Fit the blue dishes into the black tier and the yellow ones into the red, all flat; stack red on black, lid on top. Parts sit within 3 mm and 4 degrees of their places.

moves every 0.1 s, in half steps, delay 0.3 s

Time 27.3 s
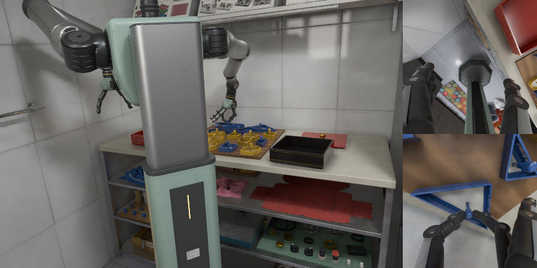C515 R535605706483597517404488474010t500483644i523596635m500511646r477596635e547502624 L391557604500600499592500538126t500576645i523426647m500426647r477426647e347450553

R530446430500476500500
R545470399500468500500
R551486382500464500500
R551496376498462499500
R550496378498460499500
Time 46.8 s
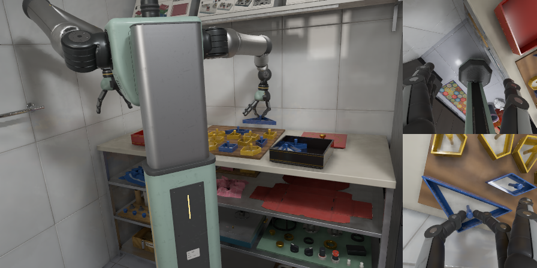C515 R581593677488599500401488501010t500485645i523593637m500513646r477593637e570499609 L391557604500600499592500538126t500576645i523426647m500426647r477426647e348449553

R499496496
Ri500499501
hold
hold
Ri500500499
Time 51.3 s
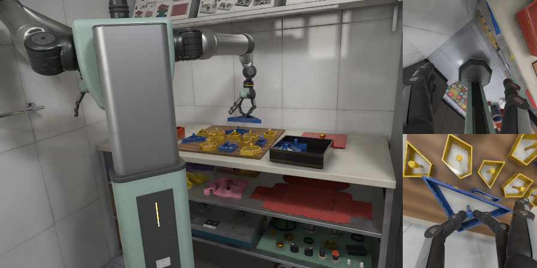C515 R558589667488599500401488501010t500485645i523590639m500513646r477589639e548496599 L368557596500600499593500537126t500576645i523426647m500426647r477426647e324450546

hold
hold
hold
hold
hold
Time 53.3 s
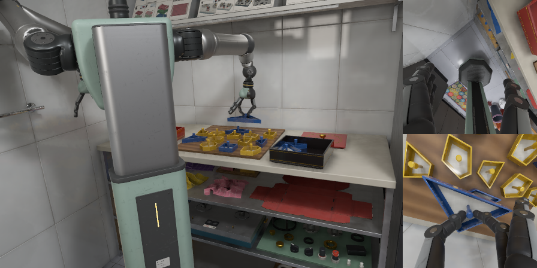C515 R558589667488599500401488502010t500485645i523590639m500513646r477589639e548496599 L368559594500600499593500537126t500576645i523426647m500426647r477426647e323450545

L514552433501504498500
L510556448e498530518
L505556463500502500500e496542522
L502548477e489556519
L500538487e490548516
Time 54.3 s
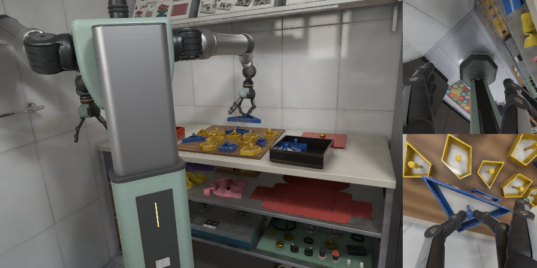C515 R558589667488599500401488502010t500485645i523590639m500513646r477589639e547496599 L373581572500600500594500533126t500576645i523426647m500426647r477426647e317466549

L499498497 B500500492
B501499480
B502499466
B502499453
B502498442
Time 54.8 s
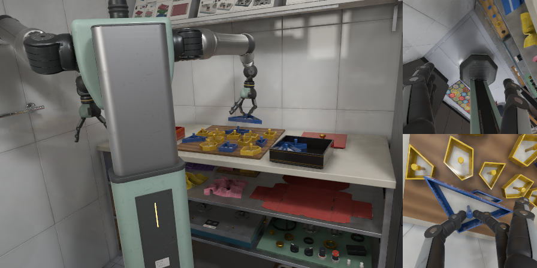C515 R562588663488599500401488504010t500485645i523590639m500513646r477589639e550496596 L375582574500600500595500531126t500576645i523426647m500426647r477426647e318466553

B502498434
B502498429
B503498427
B503498428
B502498433
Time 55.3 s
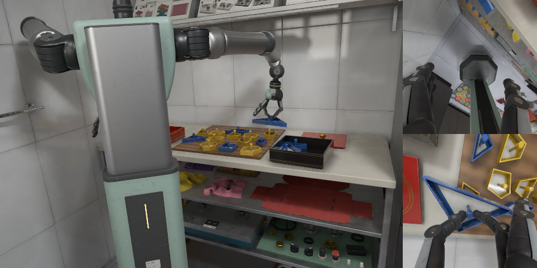C515 R593589637488599502404488524010t500485645i523590639m500513646r477589639e565496577 L392581586500600500599500512126t500576645i523426647m500426647r477426647e330466573

B502498441
B502498450
B502499463
B501499476
B500500490
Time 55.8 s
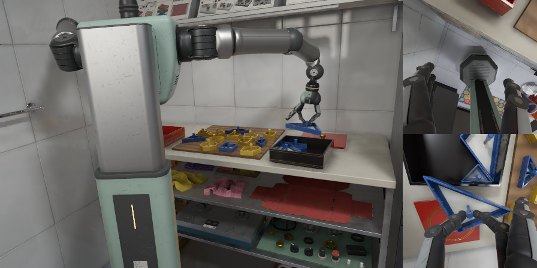C515 R624589596489599506413488547010t500485645i523590639m500513646r477589639e582496543 L416581597500600500599500486126t500576645i523426647m500426647r477426647e353466600

hold
hold
hold
hold
hold
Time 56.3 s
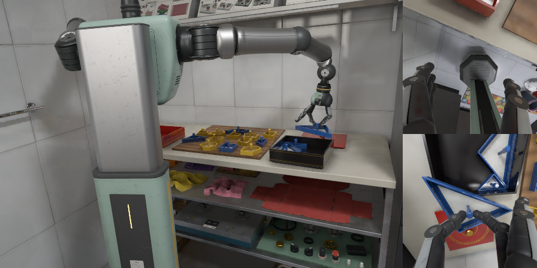C515 R629588585489599506415488552010t500485645i523590639m500513646r477589639e585496532 L422581598500600500598500481126t500576645i523426647m500426647r477426647e362466607

hold
hold
R479496482500494500500
R460496462500486500500
R441494438500478500500
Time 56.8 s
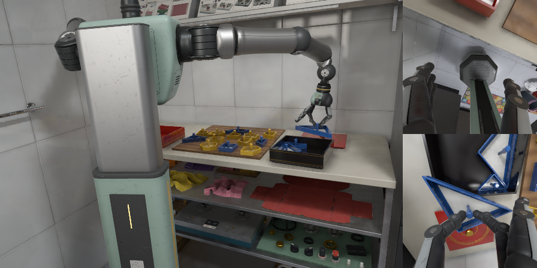C515 R629589585489599506415488552010t500485645i523590639m500513646r477589639e585496532 L422581598500600500598500481126t500576645i523426647m500426647r477426647e362466607

R425494424500472500500
R415496416500470500500
R410496414502468501500
R412500415499468502500
R421502425499470502500
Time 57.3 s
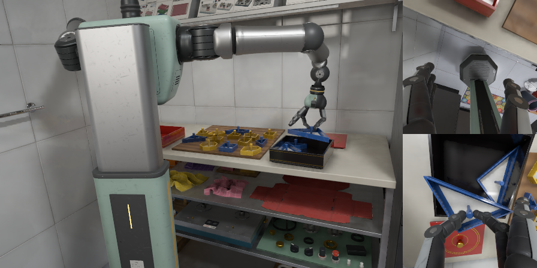C515 R616589571489599504407489536010t500485645i523590639m500513646r477589639e588495511 L422581598500600500598500481126t500576645i523426647m500426647r477426647e362466607

R438510442499478502500
R459516460499488502500
R478514479499494502500
hold
hold
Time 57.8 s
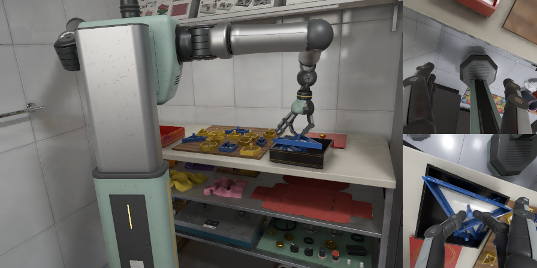C515 R595591551489599501401489511010t500485645i523590639m500513646r477589639e585494485 L422581598500600500598500481126t500576645i523426647m500426647r477426647e362466607

hold
hold
hold
hold
R499498497
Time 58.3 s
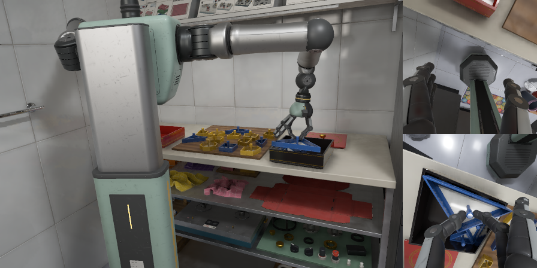C515 R594592550488599501401488510010t500485645i523590639m500513646r477589639e585494484 L422581598500600500598500481126t500576645i523426647m500426647r477426647e362466607

hold
R499496497t500505498m500495499
hold
hold
R502500501499500497500
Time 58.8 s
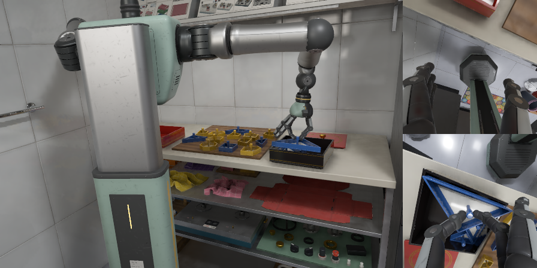C515 R595592550488599501401488510010t500485645i523590639m500513646r477589639e585494484 L422581598500600500598500481126t500576645i523426647m500426647r477426647e362466607

R504504501497502497500
R502514501
R501522498
R498530493
R495536492
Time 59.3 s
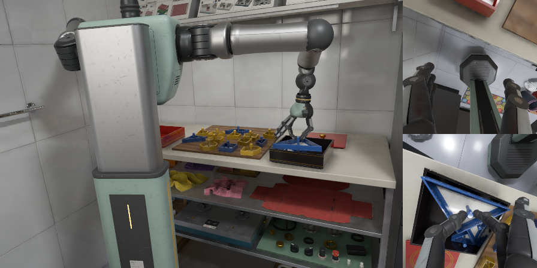C515 R595593550489599499401489511010t500485645i523590639m500513647r477589639e585494486 L422581598500600500598500481126t500576645i523426647m500426647r477426647e362466607

R494536494
R497532497
R496526499
R494520498
R494510498
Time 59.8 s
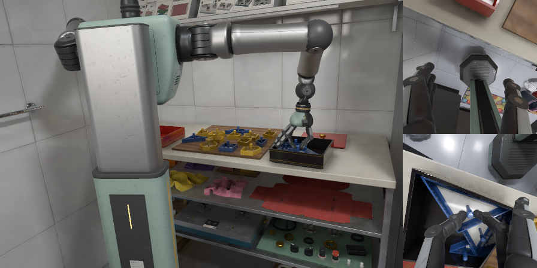C515 R595603549489599499401489511010t500485645i523590639m500513647r477589639e586495488 L422581598500600500598500481126t500576645i523426647m500426647r477426647e362466607

hold
hold
hold
R499500497t500503499i500504497m500495498
Rt500501500i500501499m500498500
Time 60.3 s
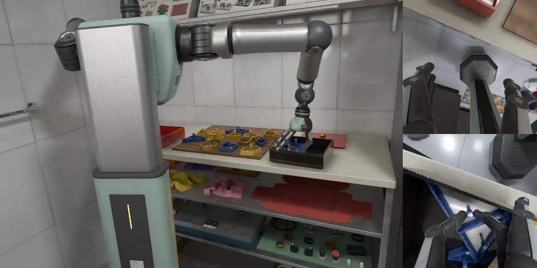C515 R595607549489599499401489511010t500485645i523590639m500513647r477589639e586495491 L422581598500600500598500481126t500576645i523426647m500426647r477426647e362466607

R498498499t500499500i500501500m500501500
R498496499
R498492499t500499500m500501500
R498472499t500499500i500501500m500501500
R495452502t500497500i500498501m500503500
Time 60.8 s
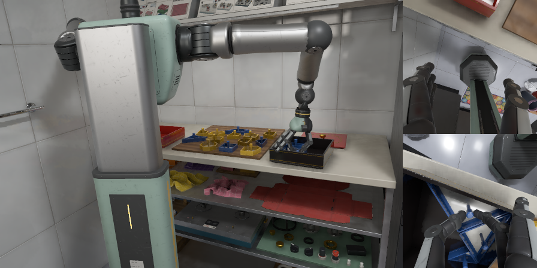C515 R595608549489599499401489511012t500484645i523589640m500514647r477589639e586495491 L422581598500600500598500481126t500576645i523426647m500426647r477426647e362466607

R476444519t500495500i500504497m500506500r500504497
R452448540i500506496r500509494
R426468563500498500500i500513490r500510493
R410486578499496502500i500509493m500501499r500508494
R404496584499496502500i500506495r500504496
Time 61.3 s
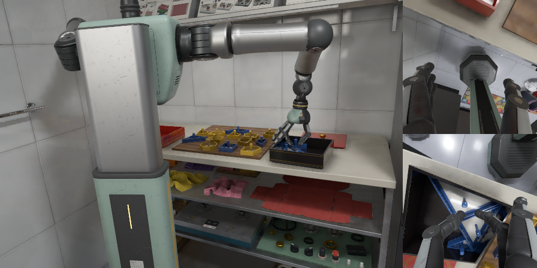C515 R590597554489599500401490511021t500480645i523591639m500519647r477593636e586494489 L422581598500600500598500481126t500576645i523426647m500426647r477426647e362466607

R402498584i500504496
R397498584502496501500i500503497r500503497
R397498584e499504610
R399498585r500504496
R401496585502496501500r500504496
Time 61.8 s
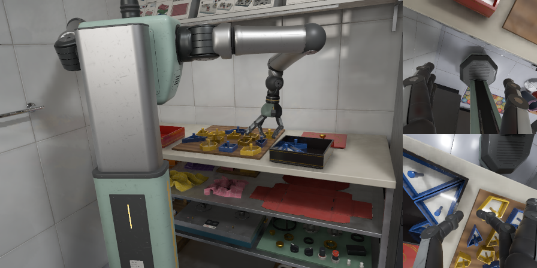C515 R567595574489599499401489508023t500479645i523600631m500520646r477599633e588496506 L422582598500600500598500481126t500576645i523426647m500426647r477426647e362466607

R399500585
R401500585501496503500r500504496
R399498585
R399498585e443504611
R400498583500496500500
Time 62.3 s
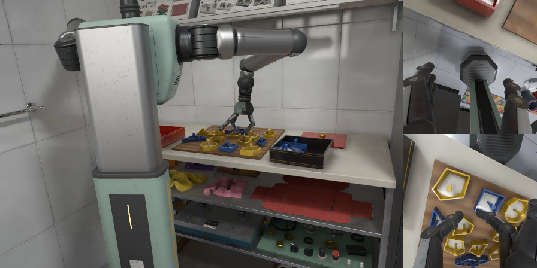C515 R537595600489599499401489505024t500479645i523602629m500520646r477599632e581498543 L422581598500600500598500481126t500576645i523426647m500426647r477426647e362466607

R402496584
R400498583502496501500
R402500584
R404498582502498501500
R408500579502498501500
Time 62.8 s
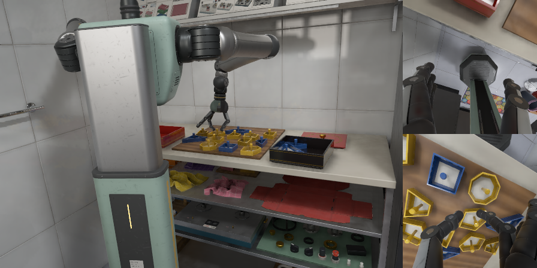C515 R513595621488599499401488502024t500479645i523602629m500520646r477599632e567500566 L422581598500600500598500481126t500576645i523426647m500426647r477426647e362466607

R415506571502496501500e397502561
R427512561
R451520542
R470526523
R488516509
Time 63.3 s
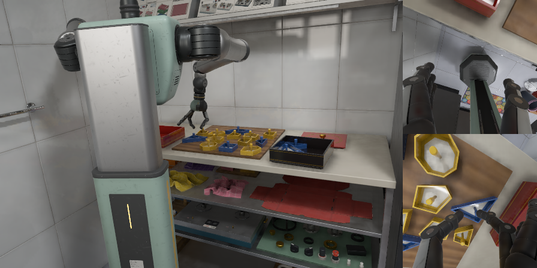C515 R488596643488599499401488499024t500479645i523602629m500520646r477599632e540502587 L422581598500600500598500481126t500576645i523426647m500426647r477426647e362466607

R497504501
hold
R501498496
R501500496
R506512500
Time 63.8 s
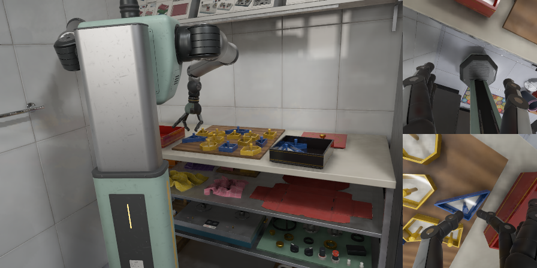C515 R482601648488599499401488499024t500479645i523602629m500520646r477599632e529504591 L422581598500600500598500481126t500576645i523426647m500426647r477426647e362466607

R509524503t500502500m500499500r500504497
R508528501502500501500t500503499m500497499r500503497
R503522499t500504499i500496504m500495499r500500499
R501512496t500503500i500501500m500498500r500502498
Rt500504500m500497501
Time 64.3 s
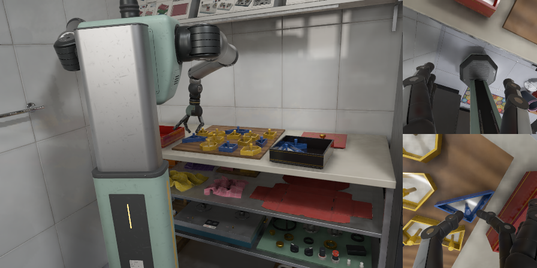C515 R483605649488599500401488499022t500480645i523602629m500519646r477601631e528507591 L422582598500600500598500481126t500576645i523426647m500426647r477426647e362466607

R501498498t500504500m500497501
Rt500504500m500496500
Rt500499500m500495500
Rm500495500
Rt500503499i500501499m500496498r500498502
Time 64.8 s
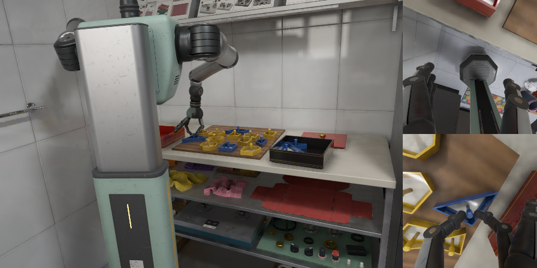C515 R484607649488599500401488499012t500484645i523601631m500514647r477603629e528508591 L422581598500600500598500481126t500576645i523426647m500426647r477426647e362466607

R501494498i500498502m500495497r500494505
R501474498t500506499i500496503r500494505
R501450496i500496503m500495498r500494505
R507428492500502500500i500497502r500494505
R519418488500506500500i500495503r500494504e529444498
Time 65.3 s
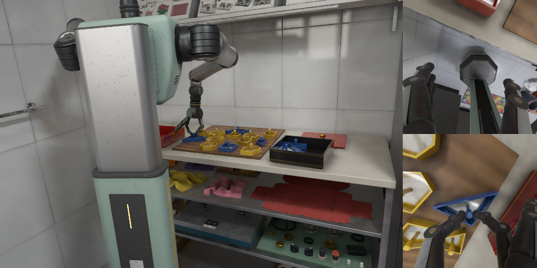C515 R483605649488599500401488499010t500484645i523599633m500512646r477598633e529507591 L422582598500600500598500481126t500576645i523426647m500426647r477426647e362466607

R551438470500516500500i500494504r500497502e560448481
R589464449498526499500i500494504r500498501e590474458
R611486434497534501500r500497502e607496439
R618492432499536502500e606498425
R619498430500534500500
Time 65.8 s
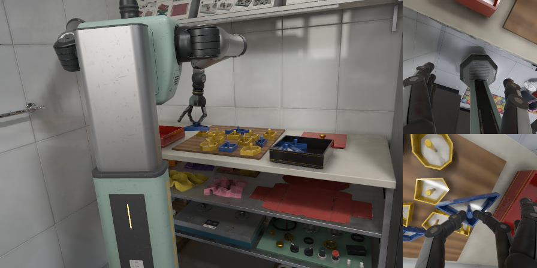C515 R491590645488599502401488508010t500485645i523592637m500513646r477592637e538497588 L421582598500600500598500481126t500576645i523426647m500426647r477426647e362466607

R616498431500534500500
R614500431498536499500
R616498433498536499500
R616498433500536500500e558494404
R617498429500536500500
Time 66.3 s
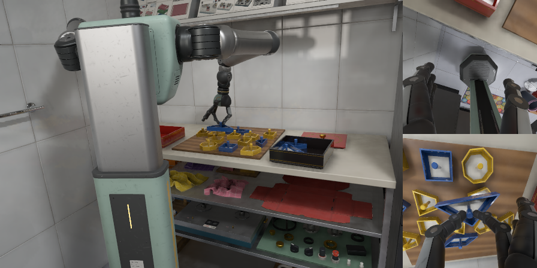C515 R524589627488599505409487540010t500485645i523589639m500513646r477589639e567496567 L422582598500600500598500481126t500576645i523426647m500426647r477426647e362466607

R617496429500536500500
R614498431498534499500
R616496433498534499500
R616496433500534500500
R614498433500536500500
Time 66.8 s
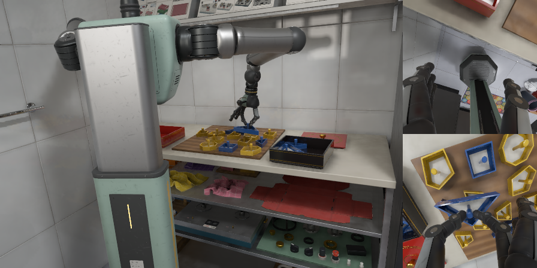C515 R556589608490599509428487568010t500485645i523589639m500513646r477589639e583496538 L422581598500600500598500481126t500576645i523426647m500426647r477426647e362466607

R614498431500536500500
R614496433500534500500
R616496431501536498500
R614496433499536497500
R611498434498534499500
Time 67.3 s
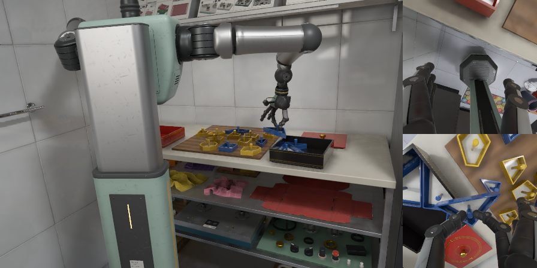C515 R589589590493599512455486588010t500485645i523589639m500513646r477589639e588495515 L422581598500600500598500481126t500576645i523426647m500426647r477426647e362466607

R601498439500532500500
R591502443501528498500
R568506459501520498500
R544510471501510498500
R520508486499504497500
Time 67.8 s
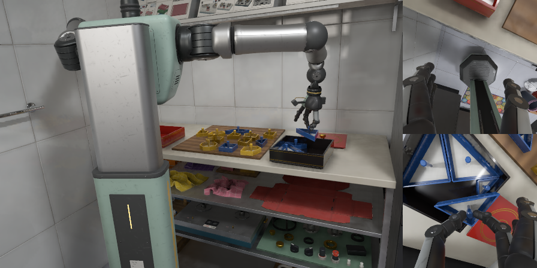C515 R619589573496599513485487598010t500485645i523589639m500513646r477589639e588495503 L422581598500600500598500481126t500576645i523426647m500426647r477426647e362466607

hold
R498496499
hold
hold
R497502497496496501500
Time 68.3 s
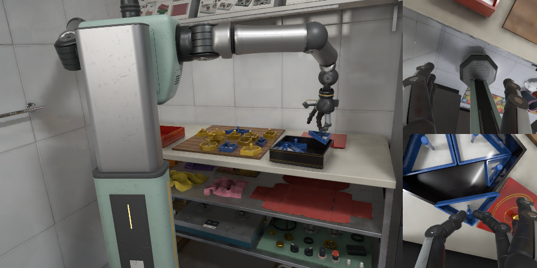C515 R628592568498599513492487599010t500485645i523589639m500513646r477589639e588495503 L422581598500600500598500481126t500576645i523426647m500426647r477426647e362466607

R495508496492494499500
R494516498492494499500
R498524499
R503532499
R507536498
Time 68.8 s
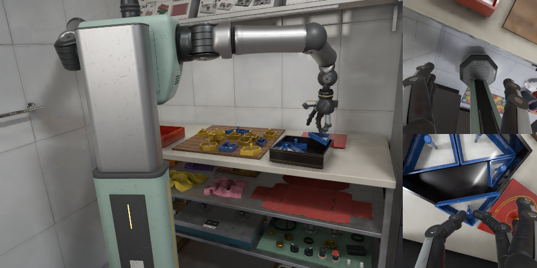C515 R628593568498600509489491599010t500485645i523589639m500513646r477589639e588495505 L422581598500600500598500481126t500576645i523426647m500426647r477426647e362466607

R504536499
R500532500
R498526499
R498520499
R499510497
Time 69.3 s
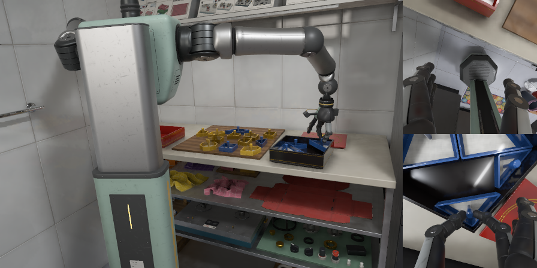C515 R629603568498600508489492599010t500485645i523589639m500513646r477589639e588498511 L422581598500600500598500481126t500576645i523426647m500426647r477426647e362466607

hold
hold
hold
R498496499
hold
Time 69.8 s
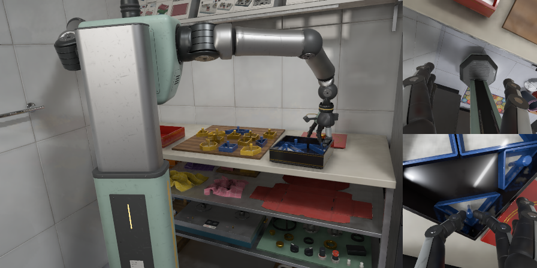C515 R629607568498600508489492599010t500485645i523589639m500513646r477589639e588500513 L422581598500600500598500481126t500576645i523426647m500426647r477426647e362466607

hold
R498498499t500503498m500496499
R498500499t500501500m500499500
Rt500499500m500501500
R499496497
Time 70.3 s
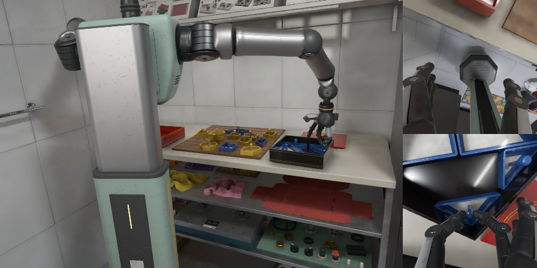C515 R629607569498600508489492599010t500485645i523589639m500513646r477589639e588500513 L422581598500600500598500481126t500576645i523426647m500426647r477426647e362466607

R499490497t500499500m500501500
R499474497t500498500
R494456500500498500500t500497500m500503500
R476446515500488500500t500494500i500504497m500505500r500504497
R453446530500474500500i500509494r500509494
